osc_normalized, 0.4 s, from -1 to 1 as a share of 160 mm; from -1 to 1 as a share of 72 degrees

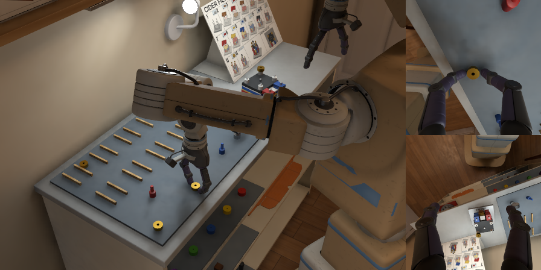R 387 -133 267, 0 0 -100, 0 100 0, 126, tips 0 -74 146, 0 74 147. L 357 329 23, 0 0 -100, 99 12 0, 27, tips 0 22 146, 0 -22 146. Base. Camera -374 771 871, 66 -42 -62, -54 -84 0

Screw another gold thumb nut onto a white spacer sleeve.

[0.000, 0.000, 0.000, 0.000, 0.000, 0.000, -1.00, 0.000, 0.000, 0.000, 0.000, 0.000, 0.000, 0.000, 0.000, 0.000, 0.000, 0.000, 0.000, 0.91, 0.000, -0.029, -0.002, 0.000, 0.044, -0.010, 0.000, 0.000, 0.000]
